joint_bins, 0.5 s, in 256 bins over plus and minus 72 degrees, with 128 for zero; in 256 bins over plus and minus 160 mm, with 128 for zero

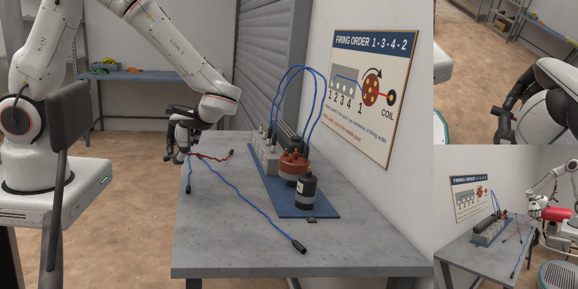R joints -5 18 117 -112 -97 82, 379 163 100, -27 7 -96, -44 88 19, 0, tips 24 50 155, 26 79 157, 9 64 89, -14 62 79, -31 60 72. Torso joints 521. Base. Camera 582 -747 474, -7 94 -33, 99 9 4

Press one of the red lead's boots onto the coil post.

163 123 128 137 129 91 0 128 128 128 128 128 128 128 128 128 128 128 128 128 128 128 128 128 128 128
